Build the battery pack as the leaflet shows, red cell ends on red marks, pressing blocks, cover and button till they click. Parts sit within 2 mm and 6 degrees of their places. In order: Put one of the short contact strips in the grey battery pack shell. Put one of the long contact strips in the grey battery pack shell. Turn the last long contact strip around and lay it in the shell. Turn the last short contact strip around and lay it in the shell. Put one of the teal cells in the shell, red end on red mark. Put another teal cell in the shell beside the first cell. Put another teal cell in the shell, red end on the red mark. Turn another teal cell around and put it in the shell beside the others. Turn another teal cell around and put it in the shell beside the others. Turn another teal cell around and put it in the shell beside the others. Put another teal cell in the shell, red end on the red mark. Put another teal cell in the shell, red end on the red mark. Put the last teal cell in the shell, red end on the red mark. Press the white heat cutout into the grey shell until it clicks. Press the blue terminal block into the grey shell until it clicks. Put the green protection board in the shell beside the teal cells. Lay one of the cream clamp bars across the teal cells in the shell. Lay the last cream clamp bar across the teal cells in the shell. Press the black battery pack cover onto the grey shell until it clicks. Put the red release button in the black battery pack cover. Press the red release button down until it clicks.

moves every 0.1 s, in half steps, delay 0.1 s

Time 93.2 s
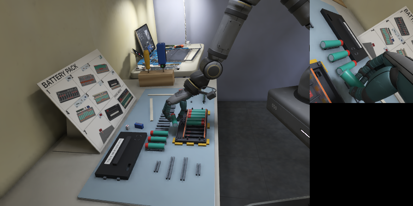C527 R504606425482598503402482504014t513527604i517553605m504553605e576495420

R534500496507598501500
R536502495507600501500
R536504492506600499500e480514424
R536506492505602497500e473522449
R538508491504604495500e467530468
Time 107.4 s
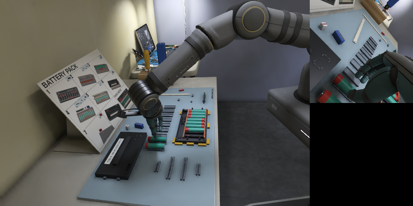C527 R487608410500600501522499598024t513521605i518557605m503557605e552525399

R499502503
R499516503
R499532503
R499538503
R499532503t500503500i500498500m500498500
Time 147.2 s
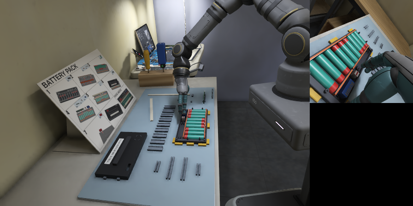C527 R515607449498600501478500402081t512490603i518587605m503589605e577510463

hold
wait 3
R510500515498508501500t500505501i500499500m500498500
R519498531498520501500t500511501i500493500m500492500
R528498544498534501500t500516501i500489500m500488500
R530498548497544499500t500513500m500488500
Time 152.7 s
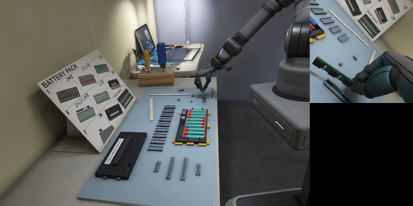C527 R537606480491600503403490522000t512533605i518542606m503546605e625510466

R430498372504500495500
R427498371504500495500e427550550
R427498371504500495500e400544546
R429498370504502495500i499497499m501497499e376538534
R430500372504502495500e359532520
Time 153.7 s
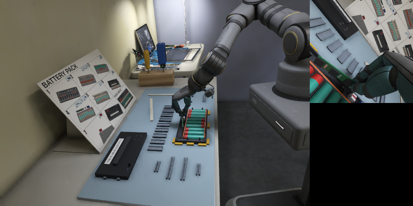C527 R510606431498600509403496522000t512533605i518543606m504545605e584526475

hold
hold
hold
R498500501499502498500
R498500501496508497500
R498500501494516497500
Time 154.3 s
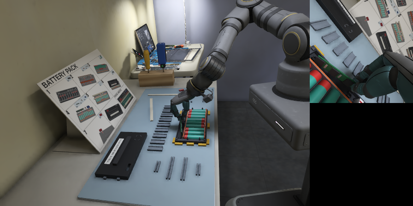C527 R509608430499599510403497522000t512533605i518543606m504545605e582527475

R500504500494520497500
R500508500494520497500
R498510501496516497500
R498510501497510499500
Rt502508498
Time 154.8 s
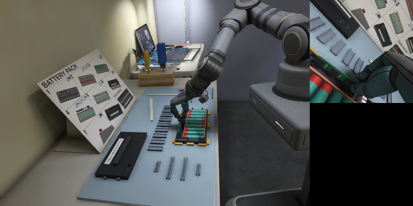C527 R509609430502600506406500535000t512533605i518543606m504545605e579528474

R500504500500498500500
R500504500
R500504500
R498504496497500499500e499512503
R497506495494500501500
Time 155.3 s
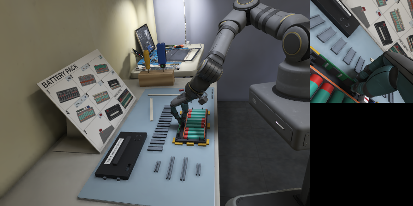C527 R509611430502600506406500535000t513533605i518543606m504546605e579529474

R497508495490500503500
R499508498490500503500
R501508502490502503500
R504506503492504502500
R502506504492502502500
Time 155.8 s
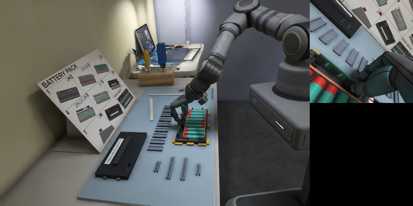C527 R509612429501600499406501535000t513533605i518543606m504546605e582532476

R499504503
R499504503496498500500
hold
hold
hold
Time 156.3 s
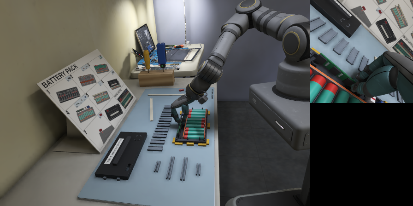C527 R509613429500600496406502535000t513533605i518543606m504546605e583532477

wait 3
R497502499
hold
hold
R500482500
R500466500t503509497e513482500
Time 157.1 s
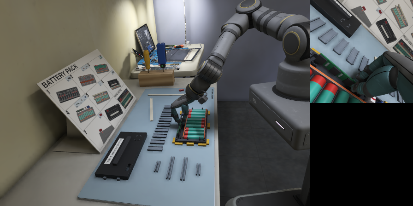C527 R509613429500600496406502535000t513533605i518543606m504545605e583532477

R500466500
hold
hold
hold
R500500500502498499500
R498502501510494497500
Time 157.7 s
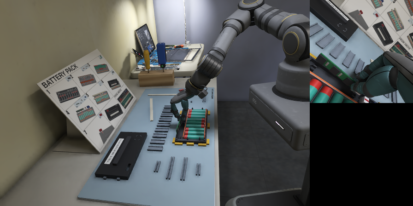C527 R509608429500600496406502535000t513534605i518544606m504545605e585529476

R498508501518488495500
R498510501520490494500
R498508501
R500506500506496499500
R500504500500496500500
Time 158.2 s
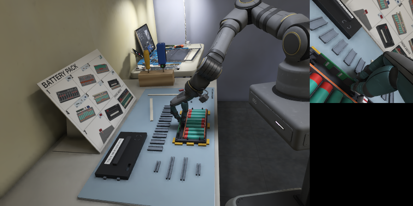C527 R509610430503600506405501530000t513534605i518544606m504545605e580528474

R502504499
R499504498
R498504496498500501500
R497506495496500500500
R498508496492500502500
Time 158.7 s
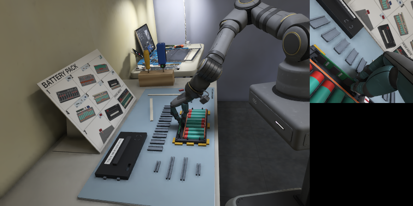C527 R509611429503600505404501528000t514534605i518544606m504545605e580528475

R499508498490500503500t501508497m500497498
R501508502490502503500
R503506501490504503500e517516511
R501506502492502502500
R499504503494500501500
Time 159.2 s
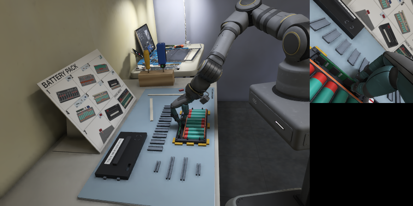C527 R510613429501600498404501530000t513534605i518544606m504545604e583531477

R499504503
hold
hold
R498500501t501505498i500497499m500498499
R496500502t500501500i500499500m500499500
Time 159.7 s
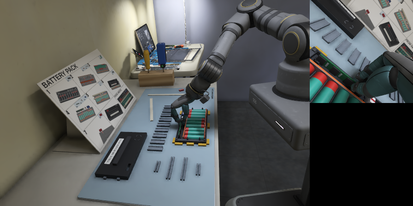C527 R509613429500600496404501529000t513533605i518543606m504545604e584531477

R494498501t500499500i500501500m500501500
R494498501t500499500i500502501m500502500
Rt500499500i500503501m500503500
Rt500498499i500503500m500503500
Rt500495499i499508499m500506500
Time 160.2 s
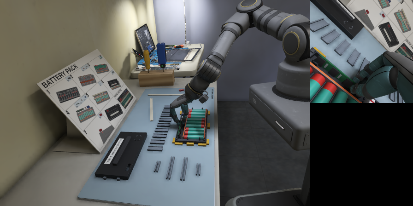C527 R509613429501600496404502529004t512530605i518547607m504548604e584531477

Rt501495499i500507499
Rt500496500i500508500m500502501
Rt500499500i500503499m500500501
hold
hold
R500494500i500499500m499501500
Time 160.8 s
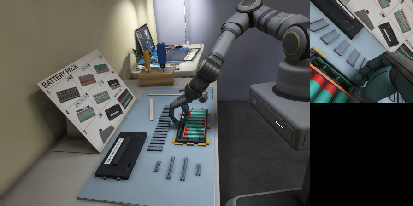C527 R509613429500600496404502529013t513526604i517552605m504551605e584531477

R500484500
R500474500
R500470500
R500474500
hold
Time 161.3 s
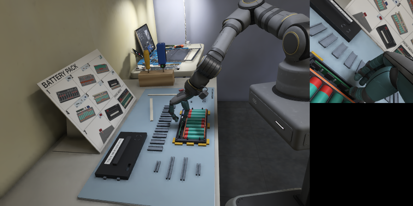C527 R509608429500600496404501529013t513526604i517552605m503552605e585528476

hold
hold
hold
B497496500
B490486500
B480472500
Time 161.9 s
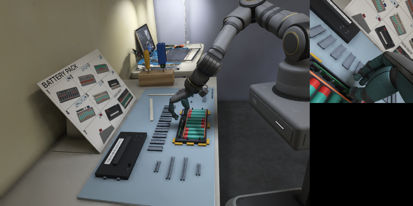C527 R509607430501600497404502529013t513526604i517552605m503552605e587527478

B473462500
B470459501
B472462501
B478470500
B488484500
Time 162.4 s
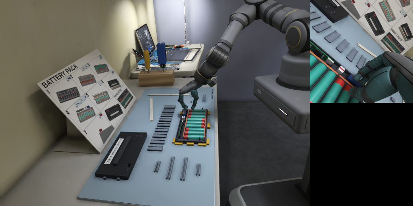C527 R522607450500600496404501529013t513526604i517552605m503552605e599527498

hold
hold
hold
hold
hold
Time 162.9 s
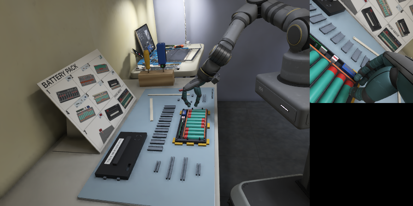C527 R523607452500600496404502529013t513526604i517552605m503552605e600527499

hold
Ri500501500
Rt500495502i500508502m501496497
Rt500483502i499521502m501486485
Rt500471501i497531500m501485471
Rt500469498i495529497m502488466
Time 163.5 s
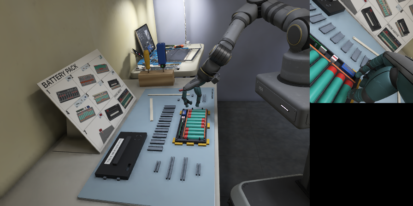C527 R523607452500600496404502529030t512512607i517571608m504539590e600527499

Rt500477497i496518496m501496475
hold
Rm500500495
Rm500501496
R495500503t500505501i500496501
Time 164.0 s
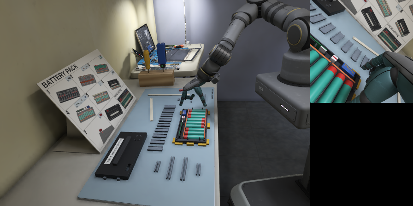C527 R523607452500600496404502529059t513490603i513587605m505536564e600527499

R476502510498498501500t500509500i500491496
R457504516498494501500t500512496i500488491
R444504523496490502500t500513489i500491489
R441504525495488503500t500512487i500491488e487514500
R441504525494488506500t501510490i501490493e487518500
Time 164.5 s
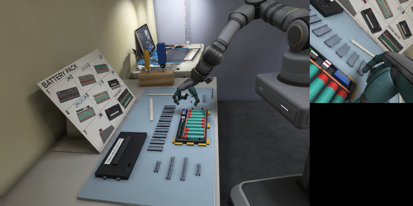C527 R515608455500600494403501524035t513507596i513571595m505537563e597528498

R441504525494488506500t501511495i501489497e487516500
R439504526494488506500t501510498i501490499e479512495
R438502524493486504500t500505499i501495500e480516497
R439504526493486504500i501496500
R441504525493486504500
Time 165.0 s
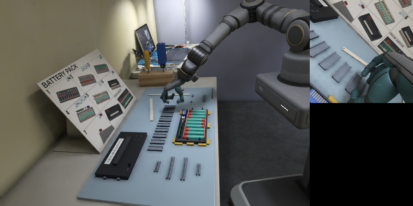C527 R502609460498599489401500515017t514518590i514559591m505537563e593531497

R441504525493488504500t500501500i500498500
R440504523493488504500t501503500
R440504523495488503500t501504500
R439506526495486503500t500501500i500498500m500500499
R439506526495486503500i500499500m501500500
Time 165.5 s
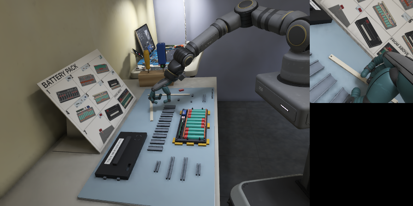C527 R489610465498599484400498505013t514521590i514557591m505536562e586535495

R444510523493488504500t499500500m501500500
R457514518495490503500t500501500i500501500m500500501
R473516512496492502500t500502500
R488512507
hold
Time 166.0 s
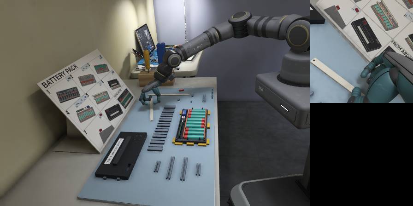C527 R480613469498598480400497497012t514522590i514557592m505536563e581545493

hold
hold
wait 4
R498508496
R499518494498498501500
R499528494
